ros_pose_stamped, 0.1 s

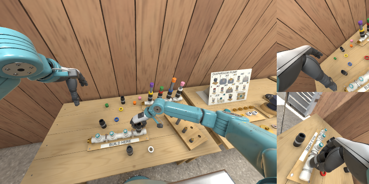R 405 -66 127, 0 0 -100, 18 98 0, 32, tips 14 22 124, 21 69 126, 3 69 126. L 441 172 439, 0 0 -100, -100 0 0, 96, tips 15 12 123, 21 -106 124, 4 -106 125. Base. Camera 122 -14 702, 72 -13 -68, -17 -98 0
right_pose: {position: {x: 0.4054, y: -0.0658, z: 0.1268}, orientation: {x: -0.091, y: -0.996, z: -0.001, w: 0.002}}
right_gripper: {position: 0.0318}
right_thumb: {thumb_x: 0.0142, thumb_y: 0.0222, thumb_z: 0.1244}
right_index: {index_x: 0.0210, index_y: 0.0690, index_z: 0.1256}
right_middle: {middle_x: 0.0034, middle_y: 0.0689, middle_z: 0.1257}
left_pose: {position: {x: 0.4406, y: 0.1724, z: 0.4394}, orientation: {x: 0.707, y: -0.707, z: 0.000, w: 0.001}}
left_gripper: {position: 0.0960}
left_thumb: {thumb_x: 0.0152, thumb_y: 0.0120, thumb_z: 0.1231}
left_index: {index_x: 0.0212, index_y: -0.1057, index_z: 0.1242}
left_middle: {middle_x: 0.0041, middle_y: -0.1062, middle_z: 0.1253}
base: {forward: 0.0000, left: 0.0000, turn_left: 0.000}

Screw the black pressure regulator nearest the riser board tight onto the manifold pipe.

right_pose: {position: {x: 0.4054, y: -0.0658, z: 0.1268}, orientation: {x: -0.151, y: -0.988, z: -0.001, w: 0.002}}
right_gripper: {position: 0.0162}
right_thumb: {thumb_x: 0.0182, thumb_y: 0.0492, thumb_z: 0.1164}
right_index: {index_x: 0.0200, index_y: 0.0510, index_z: 0.1196}
right_middle: {middle_x: 0.0044, middle_y: 0.0589, middle_z: 0.1217}
left_pose: {position: {x: 0.4406, y: 0.1723, z: 0.4394}, orientation: {x: 0.707, y: -0.707, z: 0.000, w: 0.000}}
base: {forward: -0.0001, left: 0.0000, turn_left: 0.000}
